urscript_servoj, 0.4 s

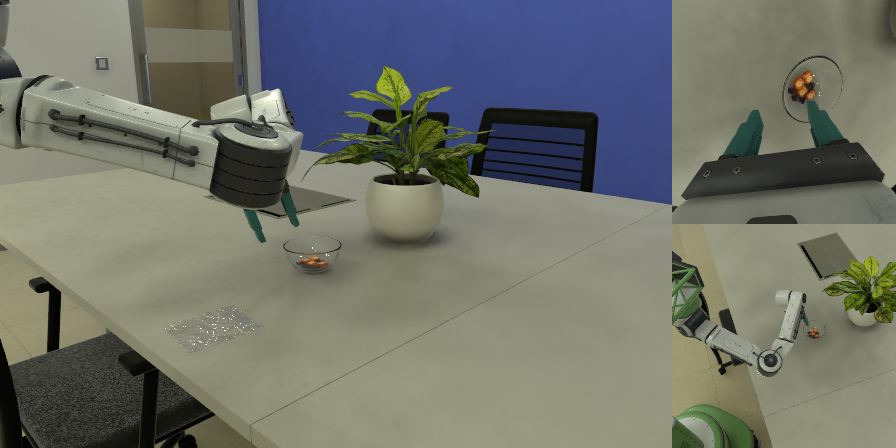R joints 96 73 -85 108 -123 95 -17, 678 -343 98, 14 -29 -95, 39 -86 32, 63. Torso joints 335. Camera -374 -488 401, 96 3 -27, 2 -100 -1
servoj([1.6831, 1.2801, -1.4808, 1.8913, -2.1420, 1.6499, -0.2968])
rq_move(84)
set_torso([0.335])

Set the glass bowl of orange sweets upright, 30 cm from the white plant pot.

servoj([1.6735, 1.3520, -1.4158, 1.9540, -2.0414, 1.7219, -0.2430])
rq_move(0)
set_torso([0.336])
